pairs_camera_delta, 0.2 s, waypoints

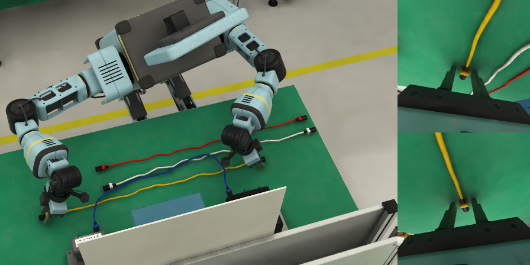R -496 268 1870, -46 62 64, 30 78 -54, 36. L 209 95 2001, 44 39 81, -30 -79 54, 36. Base. Camera 1712, 1 -57 -82

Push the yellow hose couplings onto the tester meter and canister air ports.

R: position x=+0 y=+0 z=+0 grip=-34 | L: position x=+0 y=+0 z=+0 grip=-36 | base forward=+0 left=+0 turn_left=+0.0
